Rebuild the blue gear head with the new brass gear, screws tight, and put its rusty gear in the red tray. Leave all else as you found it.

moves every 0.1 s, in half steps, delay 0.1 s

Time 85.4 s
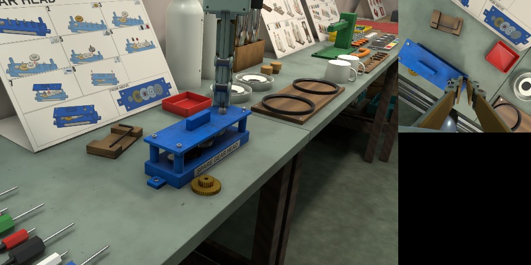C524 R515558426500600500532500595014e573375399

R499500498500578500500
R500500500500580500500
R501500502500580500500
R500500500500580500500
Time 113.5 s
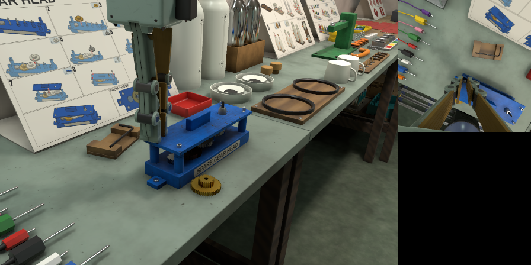C524 R484558385500600500546500589014e558383369

R500500500500580500500
R500500500500578500500
R500500500500578500500
R500500500500580500500
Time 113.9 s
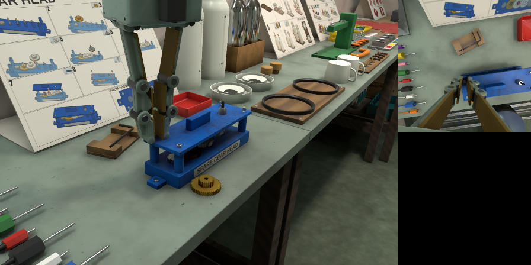C524 R484558385500600500588500547014e558383369

R500500500500580500500
R500500500500580500500
R500500500500580500500
R500500500500578500500
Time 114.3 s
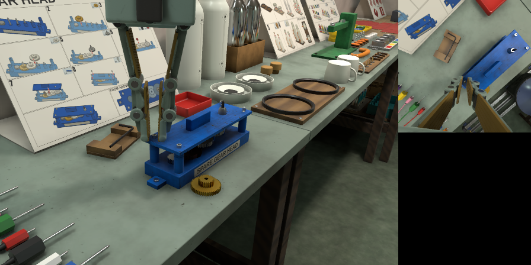C524 R484558385500600500599500488014e558383369

R500500500500578500500
R500500500500580500500
R500500500500580500500
R500500500500578500500
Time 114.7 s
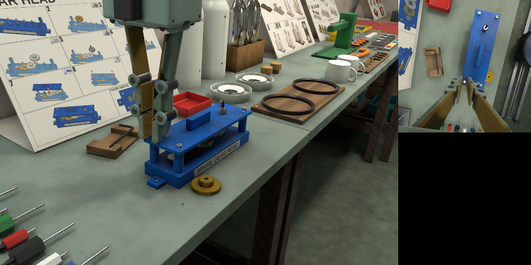C524 R484558385500600500575500434014e558383369

R500500500500580500500
R500500500500580500500
R500500500500580500500
R500500500500570500500
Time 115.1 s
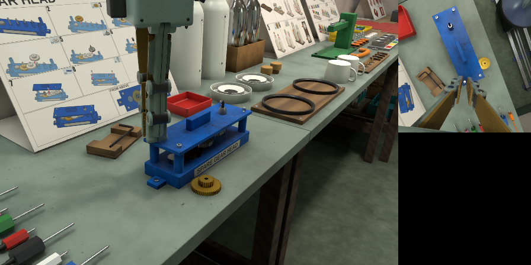C524 R484558385500600500524500403014e558383369

R500500500500538500500
R500500500500510500500
hold
R500500500500500500492
hold
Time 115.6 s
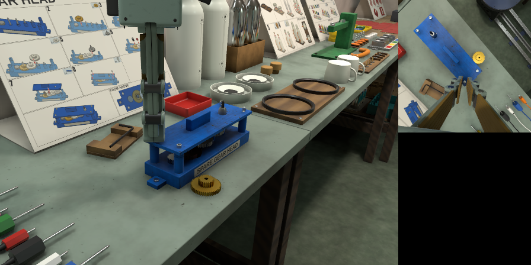C524 R484558385500600500507500400014e558383369

hold
hold
hold
hold
R500500500500466500500
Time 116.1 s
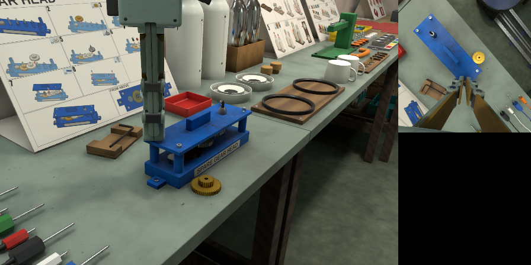C524 R484558385500600500506500400007e558383369

R500500500500432500500
R500500500500420500500
R500500500500420500500
R500500500500420500500
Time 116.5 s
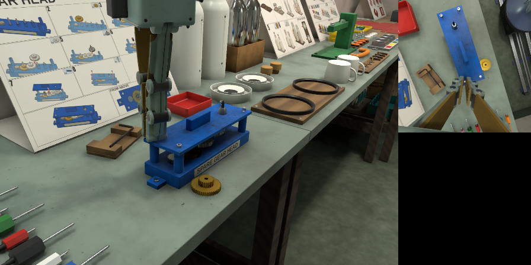C524 R484558385500600500558500418007e558383369

R500500500500420500500
R500500500500420500500
R500500500500420500500
R500500500500420500500
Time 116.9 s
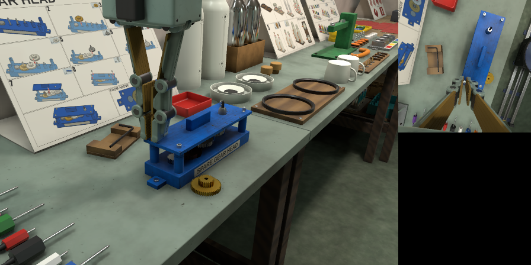C524 R484558385500600500594500466007e558383369

R500500500500420500500
R500500500500420500500
R500500500500420500500
R500500500500420500500
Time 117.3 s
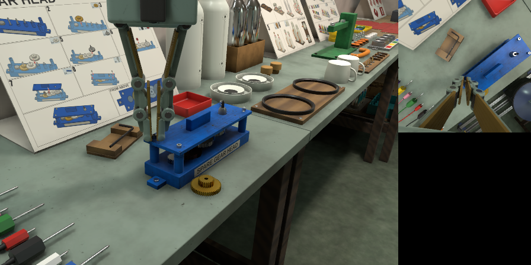C524 R484558385500600500597500526007e558383369

R500500500500420500500
R500500500500422500500
R500500500500422500500
R500500500500420500500
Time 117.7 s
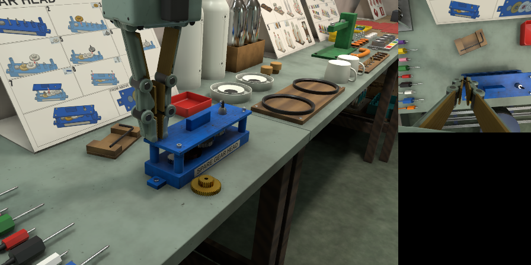C524 R484558385500600500565500576007e558383369

R500500500500420500500
R500500500502420499500
R500500500502422499500
R500500500500422500500
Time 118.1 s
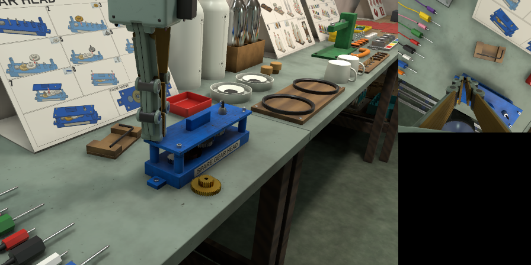C524 R484558385500600500510500600007e558383369

R500500500498420501500
R500500500500420500500
R500500500500422500500
R500500500500420500500
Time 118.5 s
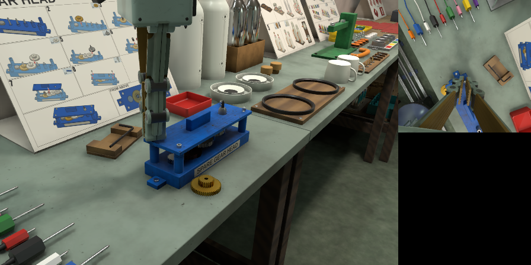C524 R484558385500600500452500587007e558383369

R500500500501420502500
R500500500501420502500
R500500500500422500500
R500500500500420500500
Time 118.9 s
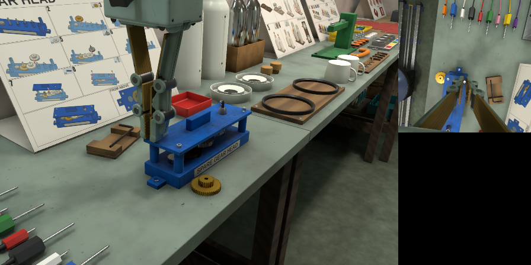C524 R484558385500600500410500544007e558383369

R500500500500420500500
R500500500500420500500
R500500500502422499500
R500500500501420502500
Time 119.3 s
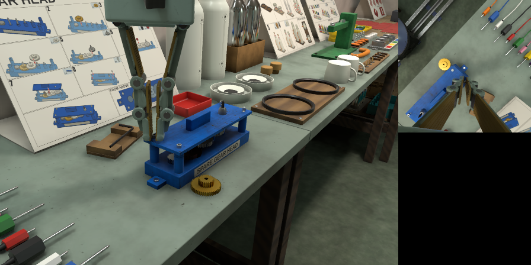C524 R484558385500600500401500485007e558383369

R500500500500420500500
R500500500500420500500
R500502500500422500500
R500502500500422500500
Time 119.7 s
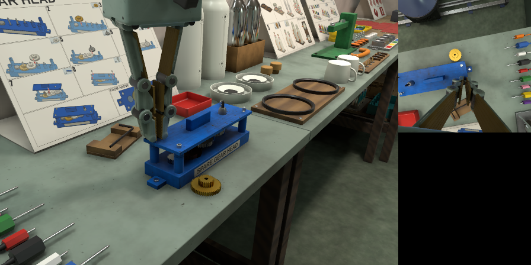C524 R484558385500600500427500431007e558383369

R498502501500430500507
R500502500500460500500
hold
hold
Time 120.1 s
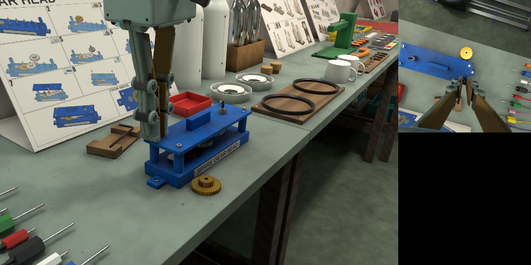C524 R484559385500600500453500412015e558383369

hold
hold
R500500500500534500500
R500500500500568500500
R500500500500580500500
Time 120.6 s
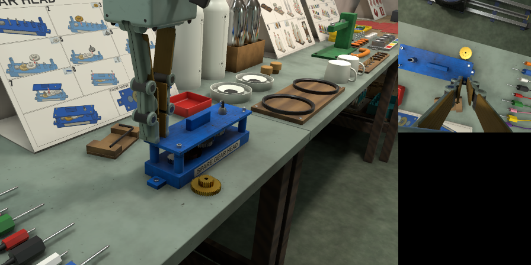C524 R484559385500600500439500421015e558383369

R500500500500580500500
R500500500500580500500
R500500500500580500500
R500500500500580500500
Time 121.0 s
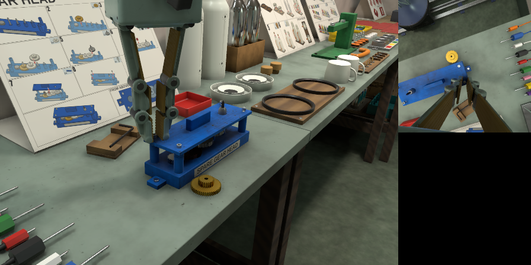C524 R484559385500600500405500470015e558383369

R500500500500580500500
R500500500500580500500
R500500500500580500500
R500500500500580500500
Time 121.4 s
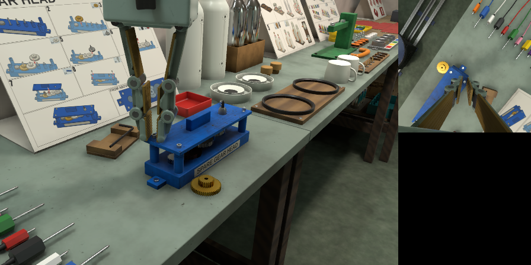C524 R484559385500600500405500530015e558383369

R500500500500580500500
R500500500500578500500
R500500500500578500500
R500500500500580500500
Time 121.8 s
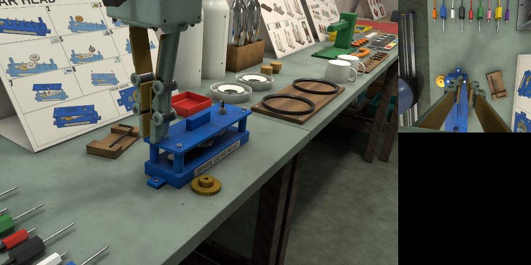C524 R484558385500600500439500579015e558383369

R500500500500580500500
R500500500500580500500
R500500500500580500500
R500500500500580500500
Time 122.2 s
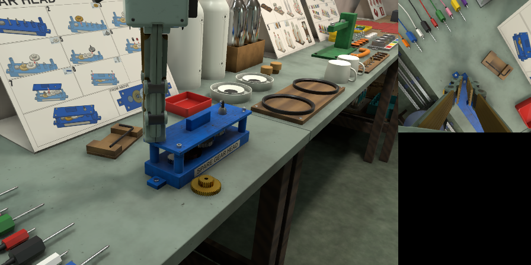C524 R484558385500600500495500600015e558383369

R500500500500578500500
R500500500500578500500
R500500500500580500500
R500500500500580500500
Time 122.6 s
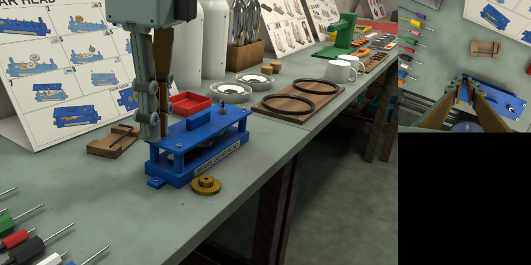C524 R484558385500600500552500585014e558383369

R500500500500580500500
R500500500500580500500
R500500500500580500500
R500500500498580501500
